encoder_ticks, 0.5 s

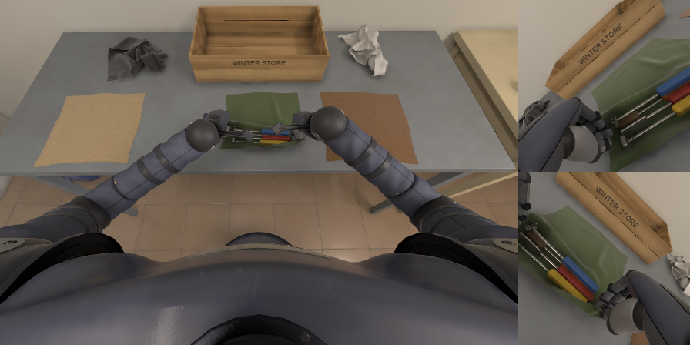R joints 25 32 -45 120 17 -87 48, 472 -120 48, -5 0 -100, 99 9 -5, 0, tips 15 52 119, 21 56 125, 3 57 125, -13 50 122, -27 52 110. L joints 25 31 -51 116 3 -78 55, 502 108 33, 13 0 -99, -99 4 -13, 0, tips 14 -43 123, 22 -55 126, 4 -54 125, -13 -54 122, -28 -56 109. Torso joints 709. Base. Head 0 66. Camera 110 0 597, 41 0 -91, 0 -100 0
2334,2408,1532,3408,2237,1054,2588,0,15,52,119,21,56,125,3,57,125,-13,50,122,-27,52,110,2328,2399,1467,3367,2082,1156,2674,0,14,-43,123,22,-55,126,4,-54,125,-13,-54,122,-28,-56,109,709,0,0,2048,2049,2798

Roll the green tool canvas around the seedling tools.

2334,2408,1532,3408,2237,1055,2589,0,21,78,102,20,34,114,5,44,120,-13,51,122,-27,52,110,2332,2397,1474,3372,2108,1133,2665,20,15,-30,124,21,-64,125,4,-64,125,-13,-64,122,-28,-67,109,709,0,0,2048,2048,2798
